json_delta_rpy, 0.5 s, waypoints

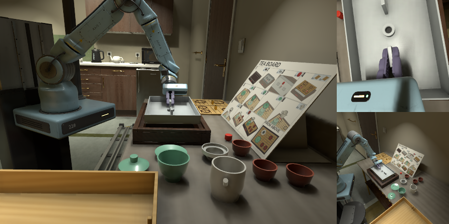R 503 174 904, 37 -65 -66, -88 -48 -1, 7. Base. Camera 855 -548 1098, -42 86 -28, 89 45 3

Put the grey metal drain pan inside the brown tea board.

{"arm": {"position": {"x": -1.0, "y": -1.0, "z": -26.4}, "rotation": {"roll": -0.4, "pitch": 0.0, "yaw": -0.5}, "grip": 0.00}, "base": {"forward": 0.0, "left": 0.1, "turn_left": 0.0}}
